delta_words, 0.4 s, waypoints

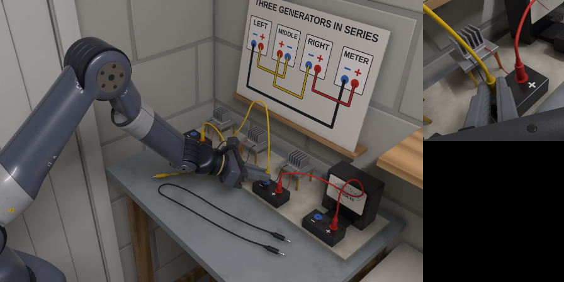R 136 691 871, 90 40 16, 18 0 -98, 10. Camera 760, 0 56 83, 100 0 0

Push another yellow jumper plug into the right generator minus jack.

R down 11 near 1 tipaway 0 close 10
